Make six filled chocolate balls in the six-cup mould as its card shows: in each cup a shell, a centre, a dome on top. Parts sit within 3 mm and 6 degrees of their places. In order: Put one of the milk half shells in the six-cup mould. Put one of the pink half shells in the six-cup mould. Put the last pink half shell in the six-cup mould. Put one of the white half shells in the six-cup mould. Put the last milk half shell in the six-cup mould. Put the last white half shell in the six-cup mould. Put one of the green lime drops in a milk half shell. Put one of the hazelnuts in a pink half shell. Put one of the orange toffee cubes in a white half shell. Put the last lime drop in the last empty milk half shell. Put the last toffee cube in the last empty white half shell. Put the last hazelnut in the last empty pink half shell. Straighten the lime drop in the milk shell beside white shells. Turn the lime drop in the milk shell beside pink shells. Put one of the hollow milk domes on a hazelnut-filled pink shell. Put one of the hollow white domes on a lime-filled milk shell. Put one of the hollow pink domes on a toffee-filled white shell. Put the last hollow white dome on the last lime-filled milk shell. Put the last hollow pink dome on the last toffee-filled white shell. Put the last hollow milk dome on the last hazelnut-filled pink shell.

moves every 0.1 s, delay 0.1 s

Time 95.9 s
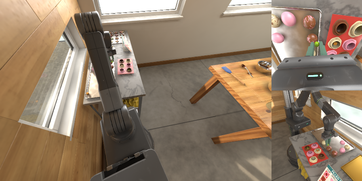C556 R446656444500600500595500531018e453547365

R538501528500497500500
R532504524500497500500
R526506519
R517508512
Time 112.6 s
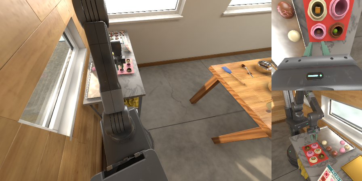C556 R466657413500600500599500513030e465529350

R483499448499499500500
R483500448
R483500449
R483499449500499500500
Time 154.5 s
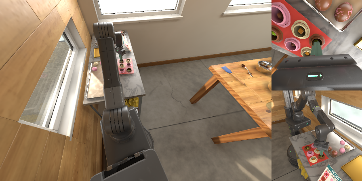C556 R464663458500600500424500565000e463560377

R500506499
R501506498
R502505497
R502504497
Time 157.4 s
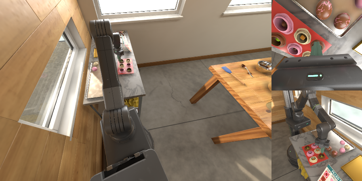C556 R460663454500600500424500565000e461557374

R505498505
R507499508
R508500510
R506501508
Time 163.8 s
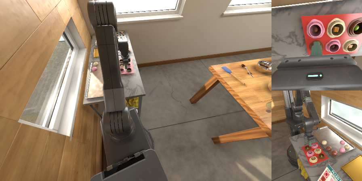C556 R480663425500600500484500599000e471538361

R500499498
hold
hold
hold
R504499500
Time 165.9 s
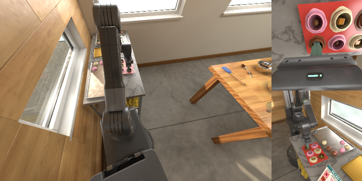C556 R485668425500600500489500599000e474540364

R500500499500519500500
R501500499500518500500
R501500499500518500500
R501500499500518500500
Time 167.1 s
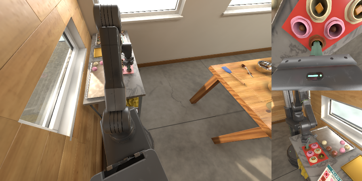C556 R486668425500600500552500586000e475540364

R498488499
R493490503
R487493507
R487497507
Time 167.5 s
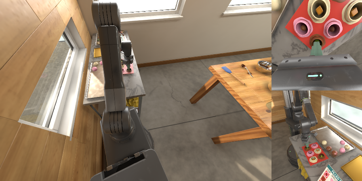C556 R485664426500600500551500586000e474538362

R491499504
R496499501
hold
hold
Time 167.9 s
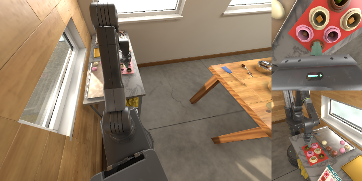C556 R481663428500600500551500586000e472539362

hold
hold
R496499502500500500540
R492499506500500500540
R486499511500500500540
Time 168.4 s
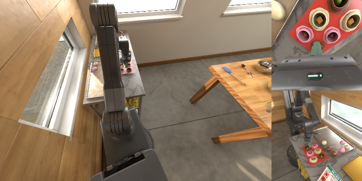C556 R480663429500600500551500586000e472539363

R482498515500500500540
R480498517500500500532
R480499517
R482499514
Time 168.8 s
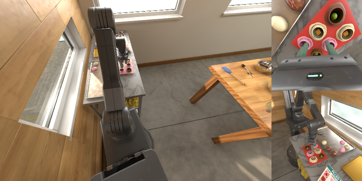C556 R472663436500600499551501586062e468543365

R487500511
R491500507
R494501504
R497504501
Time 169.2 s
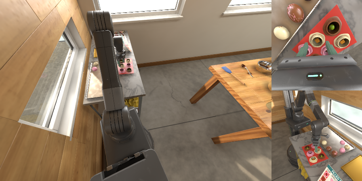C556 R467663440500600500551501586062e465547367

R500507500
R501509499
R500508499
R500505499
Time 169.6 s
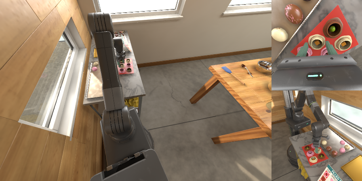C556 R466666441500600500551501586062e464549369

R500502499
R500501499
hold
hold
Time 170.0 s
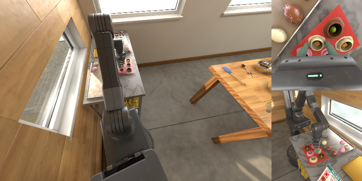C556 R466668441500600500551501586062e464550370

hold
R500499499500500500485
hold
R500499499
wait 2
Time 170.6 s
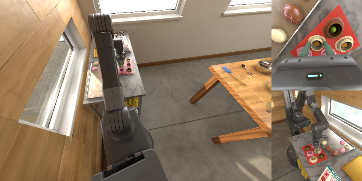C556 R466668441500600500551501586049e464550370

hold
R500499499501496500500
R500499499501490500500
R500499499500490500500
R500499499500495500500
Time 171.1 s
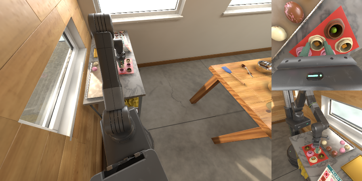C556 R466668441500600500545500589049e464549370

hold
hold
R500499499500500500513
hold
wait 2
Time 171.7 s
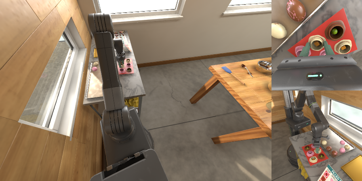C556 R466668441500600500541500591049e464549370

hold
hold
R500497499
R500493499
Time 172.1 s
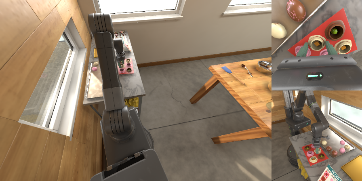C556 R466668441500600500541500591062e464549370

R499486499500498500500
R498478499500494500500
R490474499500490500500
R476476498500486500500
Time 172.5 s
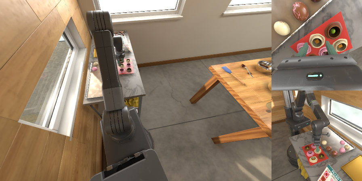C556 R465660441499600500535500594062e464546367

R465483498500484500500
R459491498500483500500
R459499498500483500500
R463505498500483500500
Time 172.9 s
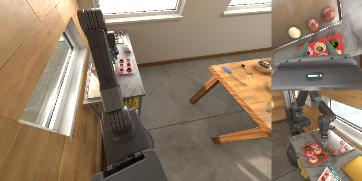C556 R450655441500600500511500599062e458544364

R471508499500485500500
R481512499500489500500
R490513498501493500500
R497510499
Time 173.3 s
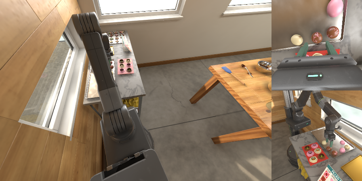C556 R439659440500600499491501600062e451548364

R500505499
R500502499
hold
hold
hold
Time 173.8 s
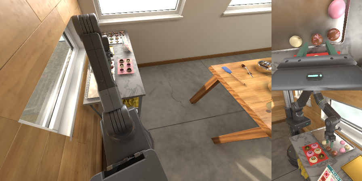C556 R438662440500600500490500599062e450549365

hold
hold
R501499500
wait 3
R500505499500497500500
R500510500500494500500
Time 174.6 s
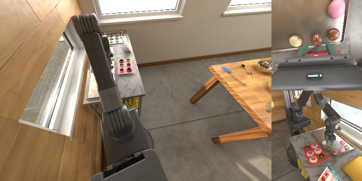C556 R439662440500600500490500599062e450549365

R500514500
R500515500
R500514499
R500512499
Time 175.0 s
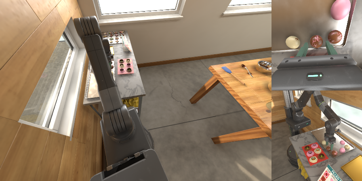C556 R438668441500600500485500599062e449552367

R500508499
R500506499
hold
hold
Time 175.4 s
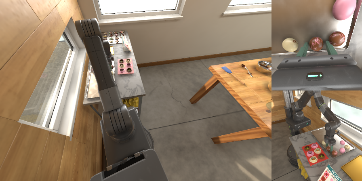C556 R438672441500600500485500599062e449555369

hold
R500499499500500500486
hold
hold
hold
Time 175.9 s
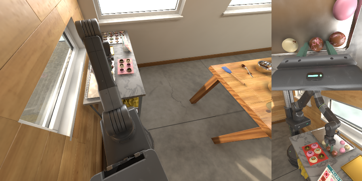C556 R438672440500600500485500599051e449555369

R501496499
R501491499
R501481499
R501471498
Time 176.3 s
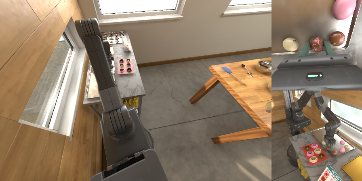C556 R438670440500600500485500599050e449554368

R508464494
R519463488
R530469482
R538481477
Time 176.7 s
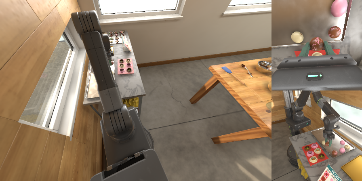C556 R442656438500600500485500599050e453544362

R541492476
R541499476
R535503478
R528505482
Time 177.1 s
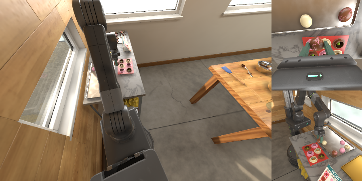C556 R460652428500600500485500599050e462535356

R518507488
R509508494
R502507498
hold
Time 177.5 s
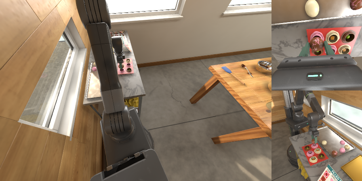C556 R468655423500600500485500599050e466533355

hold
hold
hold
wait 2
R500504500
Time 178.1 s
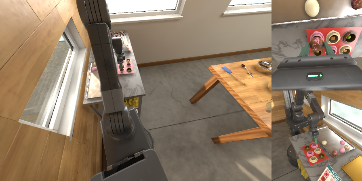C556 R468656423500600500485500599050e466533355

R500509500
R500513500
R500514499
R500513499
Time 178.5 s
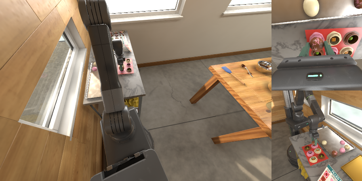C556 R468660423500600500485500599050e466535357

R500511499
R500508499
R500505499
R500503499
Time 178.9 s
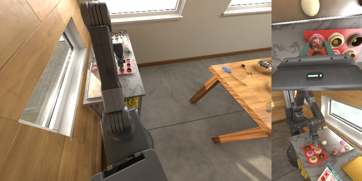C556 R468665423500600500485500599050e465538360

hold
R500499499
hold
R500499499500500500512
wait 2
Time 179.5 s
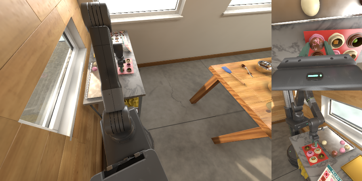C556 R468666423500600500485500599050e465538361

hold
hold
hold
R500498499
R500494499
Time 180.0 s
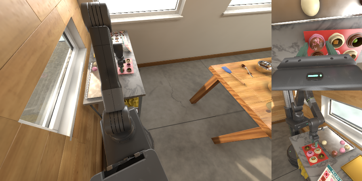C556 R468666423500600500485500599062e465539361

R499488499
R494479498
R486473496
R471479493
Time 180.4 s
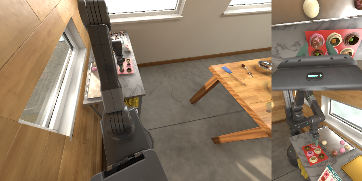C556 R466659423500600500485500599062e465536358

R459489490
R455498489
R458503489
R467509491
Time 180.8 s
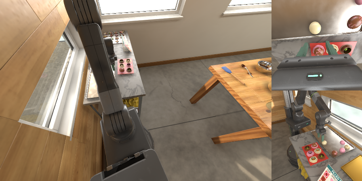C556 R449655419501600500485500599062e458533352

R478513494
R489513497
R497510499
R500505499
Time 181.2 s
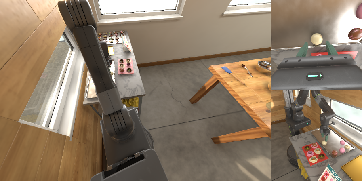C556 R441661417501600500485500599062e451535353

R501501499
hold
hold
R500504500
R500510500
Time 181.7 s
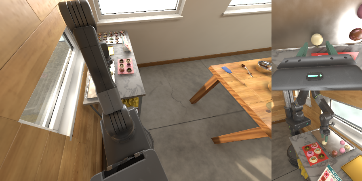C556 R441662417500600500485500599062e451536353

R500514499
R501515499
R501515499
R500513499
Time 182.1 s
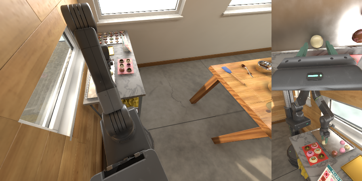C556 R441667417500600500485500599062e450539356

R500508499
R500505499
hold
R500500500
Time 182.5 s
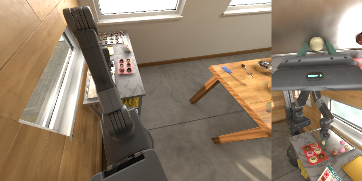C556 R441672417500600500485500599062e449542358

hold
hold
R501500499500500500486
hold
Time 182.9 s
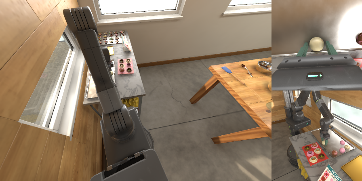C556 R441672417500600500485500599062e449542359

hold
R500499499
hold
hold
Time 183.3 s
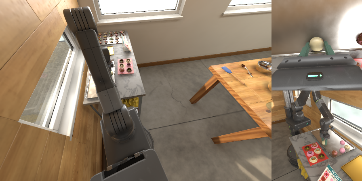C556 R441672417500600500485500599050e449542359

R500498499
R500493499500500500497
R501486499
R502476500
R504467500
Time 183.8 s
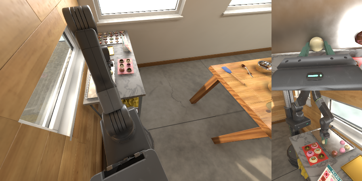C556 R441669417500600500485500599050e449540357

R515463502
R528465504
R540476506
R547487508
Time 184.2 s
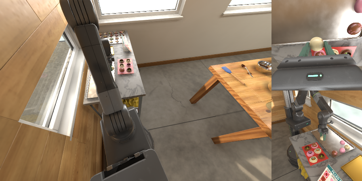C556 R448655418500600500485500599050e456532351

R549495509
R549499508
R548501507
R544502507
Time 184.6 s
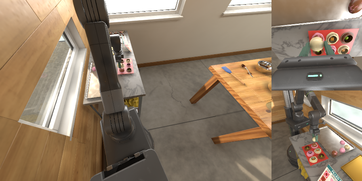C556 R468651422500600500485500599050e467531353

R536504505
R527506504
R515508502
R506508500
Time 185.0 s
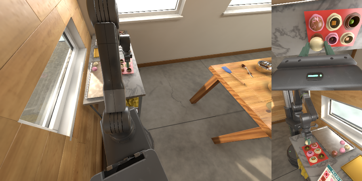C556 R485653425500600499485500599050e475533356

R501505499
hold
hold
hold
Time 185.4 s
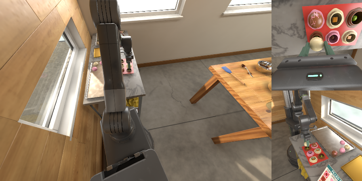C556 R486656425500600500485500599050e475534358

hold
R499499499
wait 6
R500504498
R500509498
R500512499
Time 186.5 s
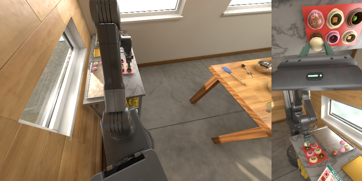C556 R486657425500600500485500599050e475535358

R500514499
R500513499
R500511499
R500508499
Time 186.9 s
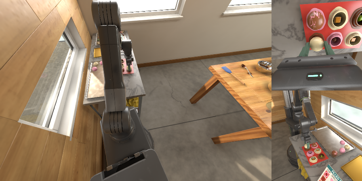C556 R486663425500600499485501599050e475538361

R500505499
R500502499
hold
hold
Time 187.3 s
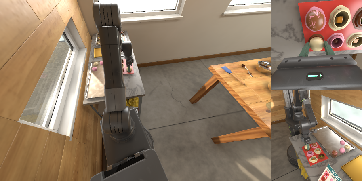C556 R486666425500600500485500599050e475539363

hold
R499499499500500500512
hold
R500499499
hold
R500496499
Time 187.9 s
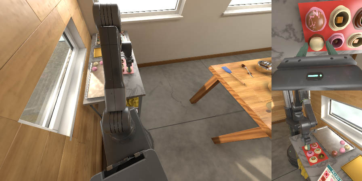C556 R486666425500600499485501599062e475539363

R500490499
R495482499
R487475500
R474477501
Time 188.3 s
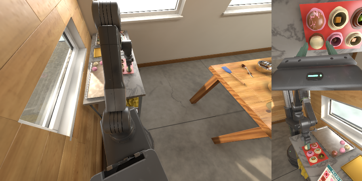C556 R486662425500600500485500599062e475537361

R460485502
R451493503
R448497503
R448499503
